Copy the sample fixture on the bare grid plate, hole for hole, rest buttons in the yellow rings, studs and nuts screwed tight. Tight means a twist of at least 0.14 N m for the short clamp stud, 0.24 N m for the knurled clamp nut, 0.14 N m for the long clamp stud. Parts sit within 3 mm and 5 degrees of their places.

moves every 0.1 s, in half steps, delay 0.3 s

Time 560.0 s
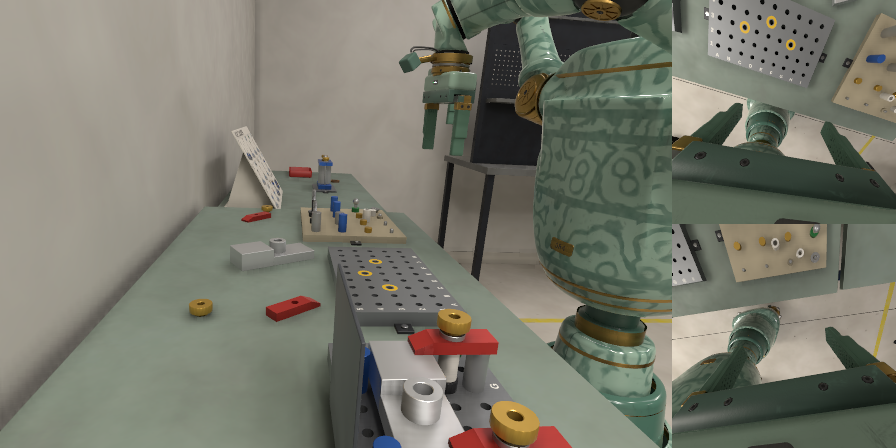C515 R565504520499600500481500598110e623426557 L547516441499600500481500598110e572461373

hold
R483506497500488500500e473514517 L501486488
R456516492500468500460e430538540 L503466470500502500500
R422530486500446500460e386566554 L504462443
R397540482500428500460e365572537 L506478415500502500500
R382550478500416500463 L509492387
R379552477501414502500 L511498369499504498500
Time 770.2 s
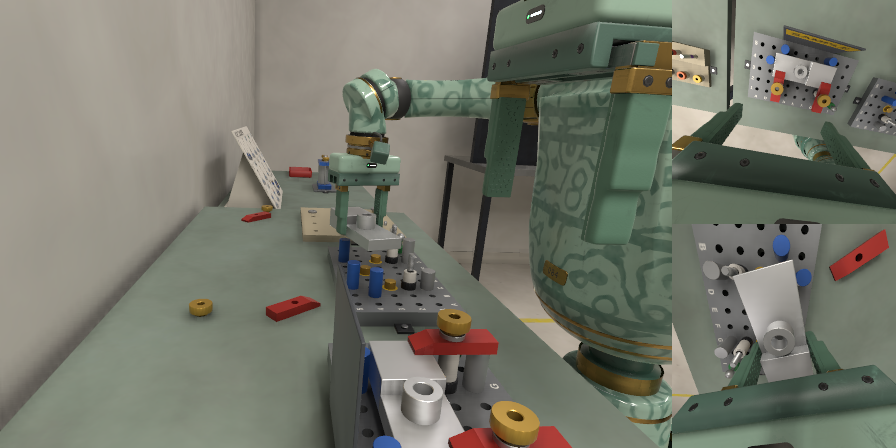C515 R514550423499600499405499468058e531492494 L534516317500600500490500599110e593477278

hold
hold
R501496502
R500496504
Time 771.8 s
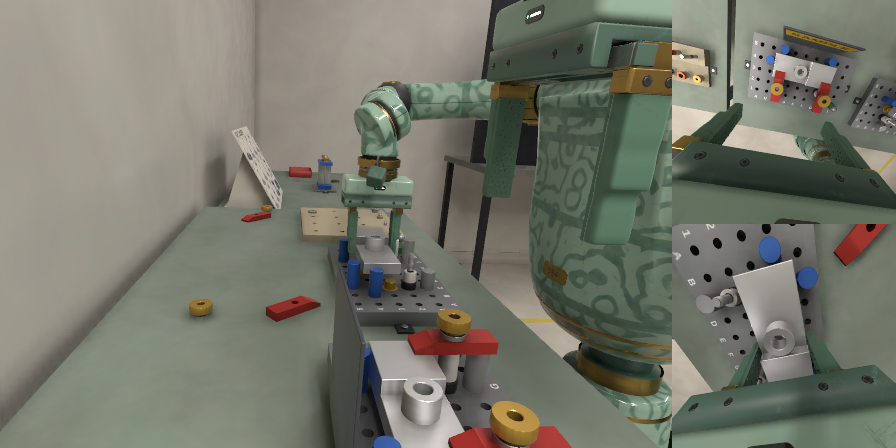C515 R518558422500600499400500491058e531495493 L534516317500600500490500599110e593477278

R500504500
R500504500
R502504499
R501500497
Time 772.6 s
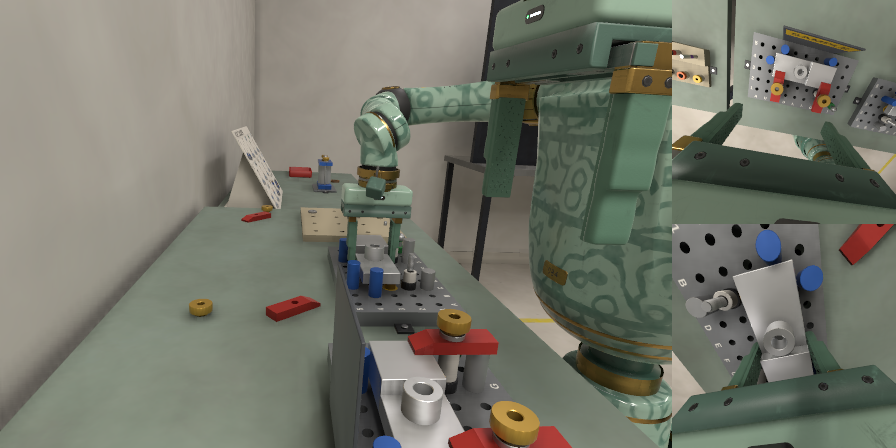C515 R518562422500600499400500491058e531497492 L534516317500600500490500599110e593477278

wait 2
R501496502
R501500502500500500510
R501500502500500500509
hold
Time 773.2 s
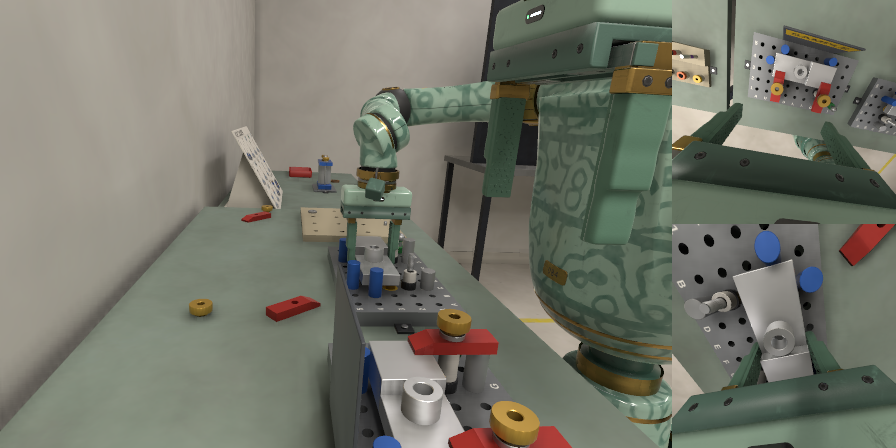C515 R518563421500600499400500491058e531498492 L534516317500600500490500599110e593477278

hold
R502484499
R502460499
R499436498500504500500
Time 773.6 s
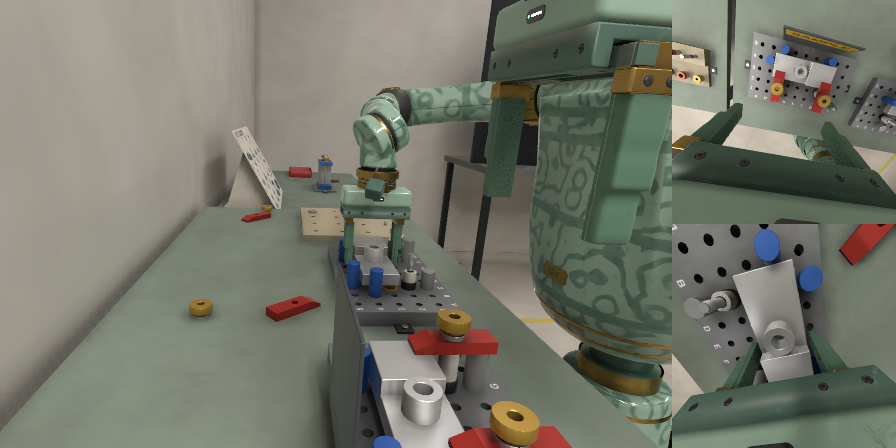C515 R518563422500600499400500491067e531498492 L534516317500600500490500599110e593477278

R496420495500510500500
R481430483500522500475
R462460461502536499500
R441494440502548499500
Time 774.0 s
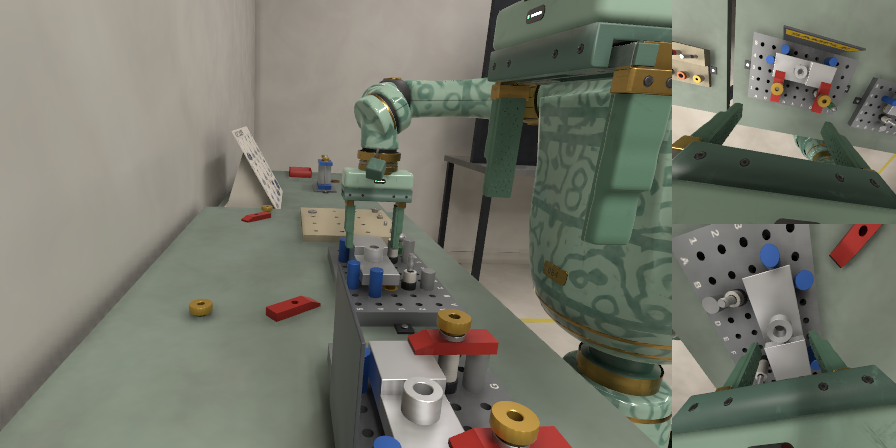C515 R518553421500600499400500493067e530493492 L534516317500600500490500599110e593477278

R428514428500556500500
R427524424498558501500
R427526424499558503500
R431528429499556503500
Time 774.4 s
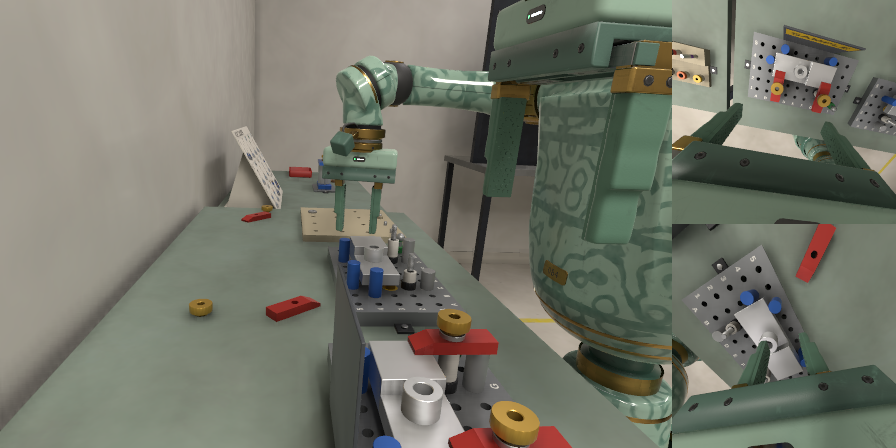C515 R509547412501600500402501521042e529485483 L534516316500600500490500599110e593477278

R440532438499550503500
R457536456499540503500
R476538474499530503500
R490530487499520503500
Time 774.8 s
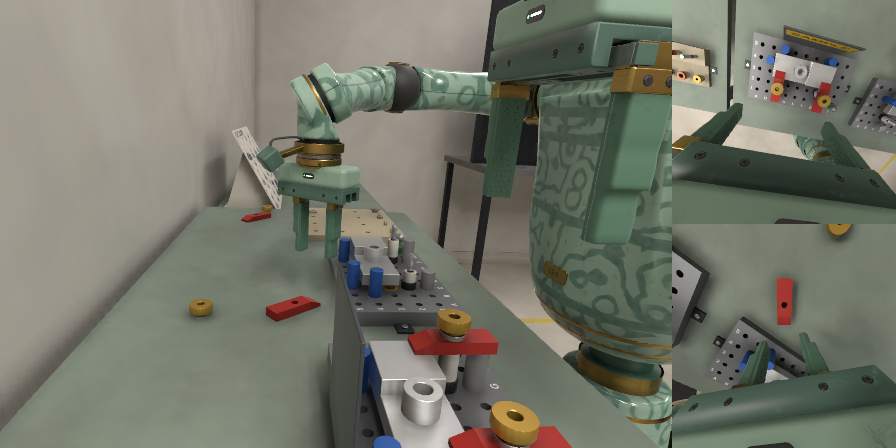C515 R494552397502600499419502558042e528488462 L534516316500600500490500599110e593477278

hold
R500504500
hold
hold
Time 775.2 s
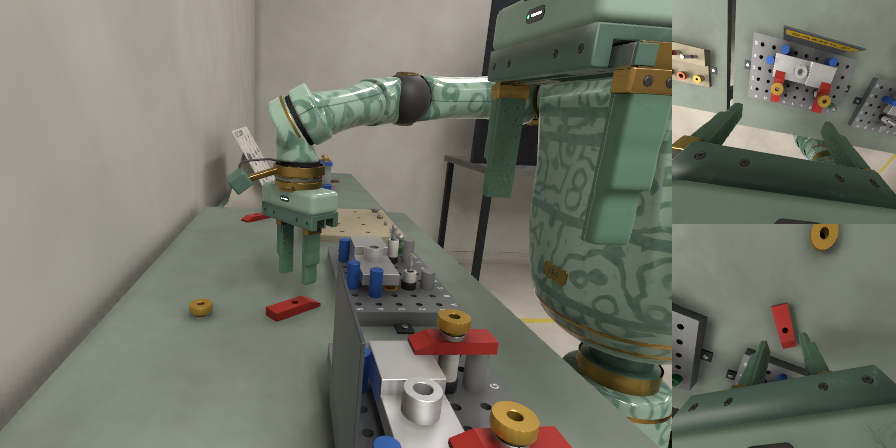C515 R489559392501600499432502573042e531494449 L534516317500600500490500599110e593477278

hold
R498518501
R499538503
R501548502
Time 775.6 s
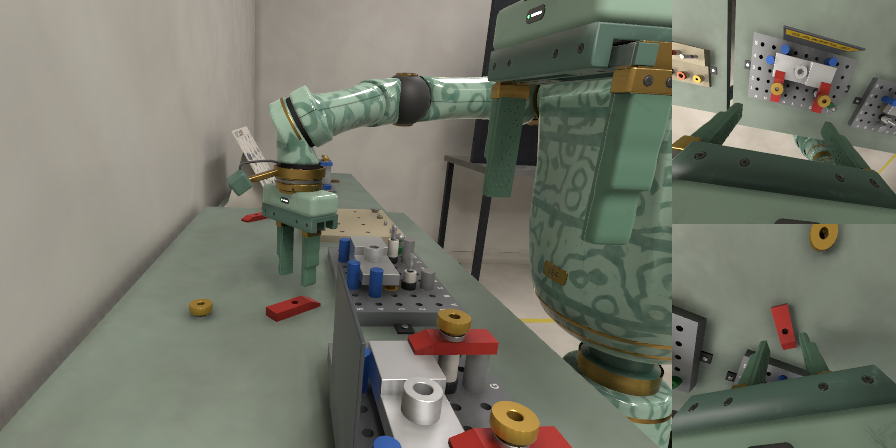C515 R489559392501600499432501573042e531494449 L534516317500600500490500599110e593477278

R500544500
R500534500
R502522499
R503512501
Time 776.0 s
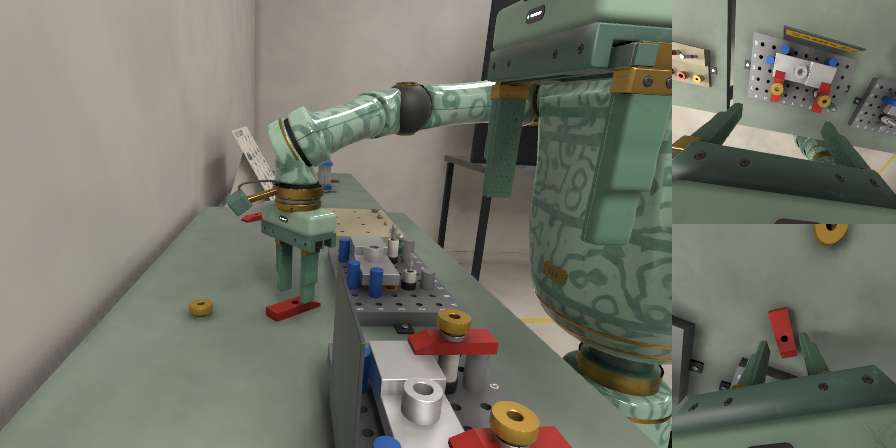C515 R488567392501600499431501573042e532498448 L534516316500600500490500599110e593477278

hold
R500498500
R500498500501500502460
R500498500501500502460
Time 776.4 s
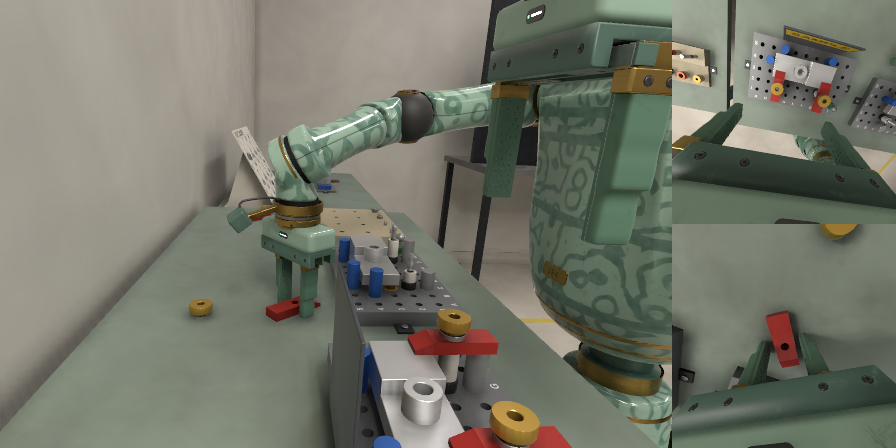C515 R489572392501600499432501573042e533501447 L534516316500600500490500599110e593477278

R500498500500500500463
hold
hold
hold
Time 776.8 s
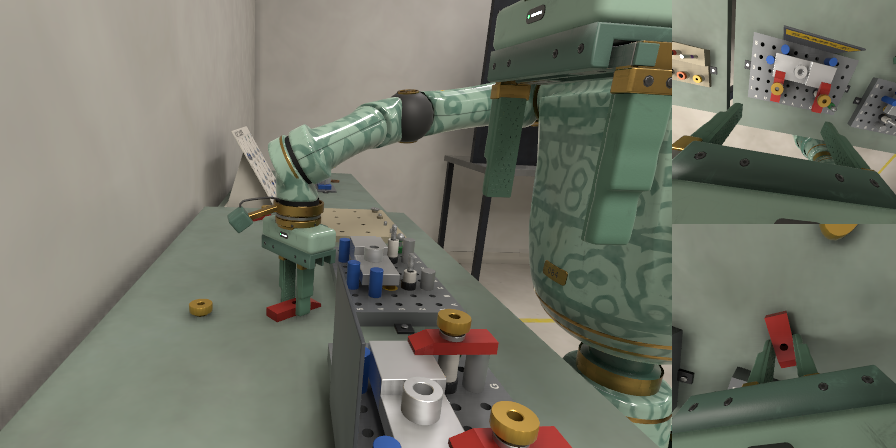C515 R488572392500600499432501573025e533501447 L534516316500600500490500599110e593477278

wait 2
R501470502
R503442501500494500500
R511422504500466500500
R527422510499432498500
R547438515499406498500e484466556
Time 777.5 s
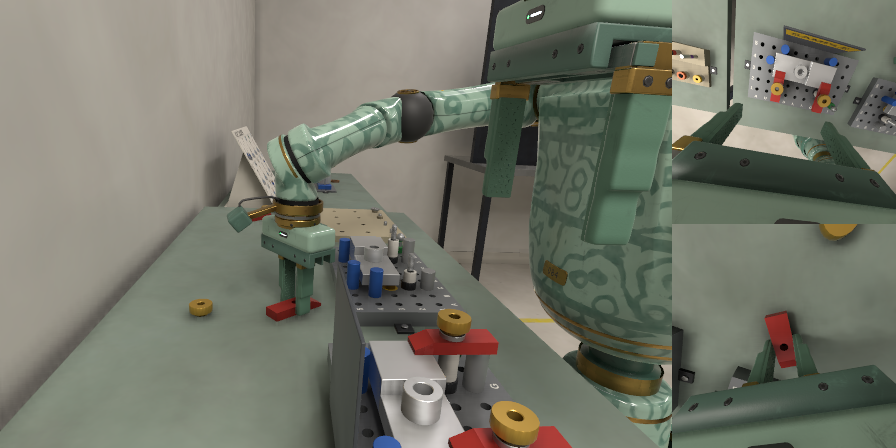C515 R488570392500600499432501573025e532500447 L534516316500600500490500599110e593477278

R566456522499392498500
R578468525501386497500
R583472525501384497500
R582474523499384498500
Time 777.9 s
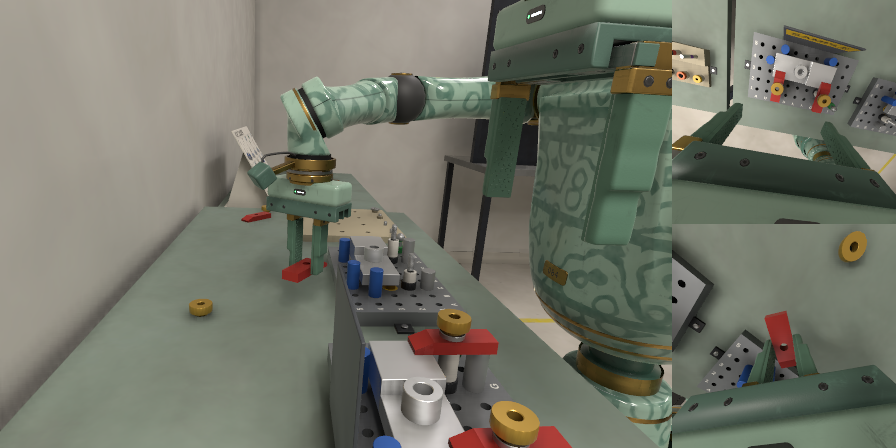C515 R493555393500600498408501539025e529493456 L534516316500600500490500599110e593477278

R583474525499384498500
R581476526500386500500
R581478526500386500500
R580488524500388500500
